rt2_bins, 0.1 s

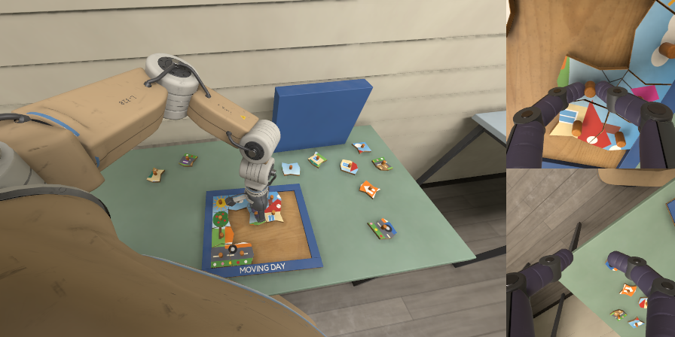R 320 -291 326, 0 0 -100, 0 100 0, 33, tips 0 -25 146, 0 25 146. L 333 181 37, 0 1 -100, 57 82 1, 8, tips 0 12 146, 0 -12 146. Base. Head 31 52. Camera 86 39 628, 53 33 -78, 52 -85 0

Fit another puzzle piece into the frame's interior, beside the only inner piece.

0 128 128 128 128 128 128 186 128 128 128 128 128 128 128 128 127 128 128 128 255 128 128 128 128 128 128 128 128 128 128 128
